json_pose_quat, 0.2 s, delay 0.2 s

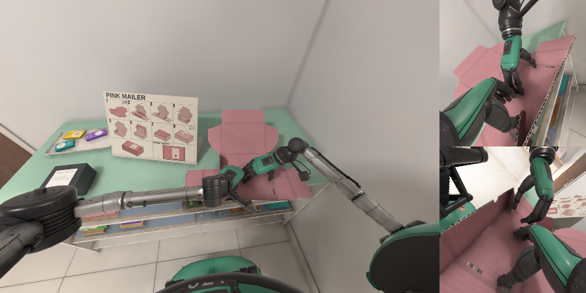R 420 -224 16, 5 2 -100, 3 100 2, 96, tips 16 -8 123, 21 106 124, 3 105 126, -13 107 122, -28 104 102. L 389 -119 49, 13 -11 -98, -76 63 -17, 40, tips 15 -20 124, 21 -75 125, 4 -74 125, -12 -75 122, -27 -77 110. Base. Head -8 42. Camera 121 -11 572, 67 -10 -73, -14 -99 1
{"right": {"position": [0.420, -0.224, 0.016], "rotation": [0.023, 0.013, 1.000, 0.008], "gripper": 0.096, "thumb": [0.016, -0.008, 0.123], "index": [0.021, 0.106, 0.124], "middle": [0.003, 0.105, 0.126], "ring": [-0.013, 0.107, 0.122], "little": [-0.028, 0.104, 0.102]}, "left": {"position": [0.389, -0.119, 0.049], "rotation": [0.037, -0.424, 0.901, -0.079], "gripper": 0.040, "thumb": [0.015, -0.020, 0.124], "index": [0.021, -0.075, 0.125], "middle": [0.004, -0.074, 0.125], "ring": [-0.012, -0.075, 0.122], "little": [-0.027, -0.077, 0.110]}, "base": [0.000, 0.000, 0.000], "head": [-0.140, 0.732]}

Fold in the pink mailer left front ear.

{"right": {"position": [0.417, -0.224, 0.012], "rotation": [0.018, -0.037, 0.999, 0.000], "thumb": [0.016, -0.012, 0.123], "index": [0.021, 0.106, 0.125], "middle": [0.005, 0.101, 0.127]}, "left": {"position": [0.378, -0.120, 0.049], "rotation": [0.040, -0.465, 0.881, -0.077], "gripper": 0.041, "thumb": [0.015, -0.019, 0.125]}}
